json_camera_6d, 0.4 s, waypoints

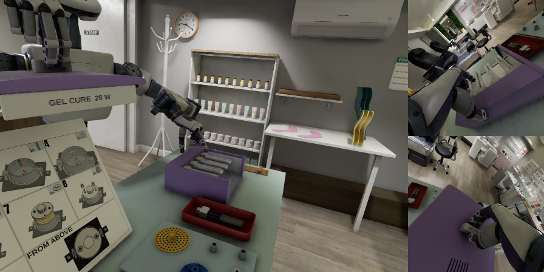R -275 -134 410, -9 96 27, 70 26 -67, 12, tips 20 30 124, 30 56 124, 8 59 125, -10 43 56, -22 42 51. L -39 52 878, 13 97 19, -92 5 39, 58, tips 15 3 125, 15 -96 126, 6 -43 75, -10 -41 65, -22 -39 59. Base. Camera 1199, 9 -96 -27
{"right": {"position": [-0.275, -0.134, 0.410], "rotation": [0.708, -0.126, 0.694, 0.700, 0.256, -0.667], "gripper": 0.012, "thumb": [0.020, 0.030, 0.124], "index": [0.030, 0.056, 0.124], "middle": [0.008, 0.059, 0.125], "ring": [-0.010, 0.043, 0.056], "little": [-0.022, 0.042, 0.051]}, "left": {"position": [-0.039, 0.052, 0.878], "rotation": [-0.376, 0.221, -0.900, -0.918, 0.047, 0.395], "gripper": 0.058, "thumb": [0.015, 0.003, 0.125], "index": [0.015, -0.096, 0.126], "middle": [0.006, -0.043, 0.075], "ring": [-0.010, -0.041, 0.065], "little": [-0.022, -0.039, 0.059]}, "base": [0.000, 0.000, 0.000]}

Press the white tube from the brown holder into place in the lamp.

{"right": {"position": [-0.275, -0.135, 0.410], "rotation": [0.709, -0.126, 0.694, 0.699, 0.255, -0.667], "gripper": 0.000, "thumb": [0.026, 0.061, 0.111], "index": [0.020, 0.038, 0.115], "middle": [0.006, 0.049, 0.120], "ring": [-0.011, 0.043, 0.056], "little": [-0.022, 0.042, 0.051]}, "left": {"position": [-0.041, 0.077, 0.885], "rotation": [-0.374, 0.222, -0.900, -0.918, 0.050, 0.394], "gripper": 0.058, "thumb": [0.015, 0.003, 0.125], "index": [0.015, -0.096, 0.126], "middle": [0.006, -0.043, 0.075], "ring": [-0.010, -0.041, 0.066], "little": [-0.022, -0.039, 0.060]}, "base": [0.000, 0.000, 0.000]}
